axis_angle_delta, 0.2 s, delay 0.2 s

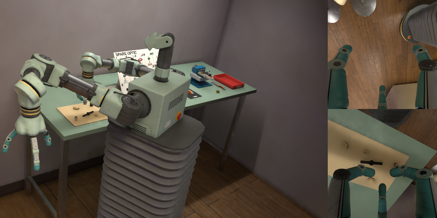R 484 -87 101, -1 0 -100, 47 88 -1, 37, tips 0 -26 133, 23 13 133, -23 14 133. L 187 580 256, 0 0 -100, 0 -100 0, 142, tips 0 82 147, 71 -41 147, -71 -41 147. Base. Camera -564 1287 987, 35 -82 -45, -87 -46 18

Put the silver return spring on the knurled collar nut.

right position: 1.5 6.0 -5.5; rotation: 0.01 -0.04 1.00 12.2; gripper: 3.7; thumb: 0.0 0.0 0.0; index: 0.0 0.0 0.0; middle: 0.1 0.0 -0.1
base: 0.0 0.0 0.0
